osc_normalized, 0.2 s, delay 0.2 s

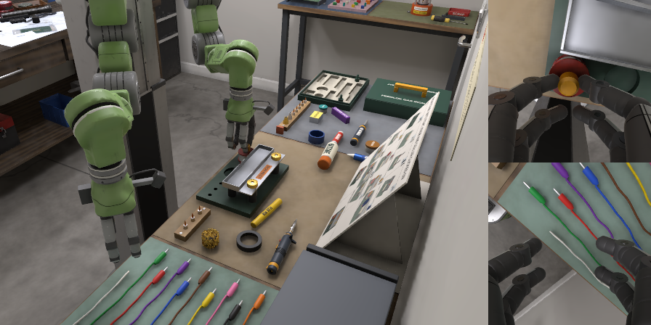R 320 -480 993, 0 0 -100, 75 -66 0, 56, tips 18 -36 147, 18 36 147, -18 36 147, -18 -36 146. L 285 22 924, 0 0 -100, 20 -98 0, 17, tips 18 15 146, 18 -18 147, -18 -9 145, -18 11 145. Base. Camera 792 -871 1551, -40 73 -56, 87 49 1

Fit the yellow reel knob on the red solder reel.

[0.000, 0.000, 0.000, 0.000, 0.000, 0.000, 0.12, 0.000, 0.000, 0.000, 0.000, 0.000, 0.000, 0.000, 0.000, 0.000, 0.000, 0.000, 0.000, 0.000, 0.000, 0.000, 0.000, 0.000, 0.000, 0.69, 0.000, 0.020, 0.004, 0.000, -0.019, 0.004, 0.000, 0.006, -0.002, 0.000, 0.000, 0.000, 0.000, 0.000, 0.000]
